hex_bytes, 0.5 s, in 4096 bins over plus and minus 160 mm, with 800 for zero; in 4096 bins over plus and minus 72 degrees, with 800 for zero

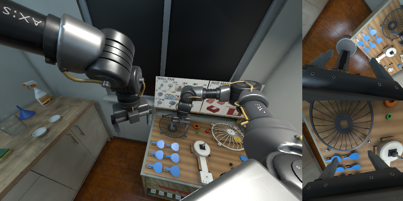R 199 608 446, 0 100 0, 99 0 -14, 87. L -67 333 245, 0 100 0, 93 0 37, 110. Base. Head -22 39. Camera 1636, 0 63 78, 100 0 0

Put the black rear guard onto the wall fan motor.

97142FA5C8017FA60CB65800800800800800800000800800800800800
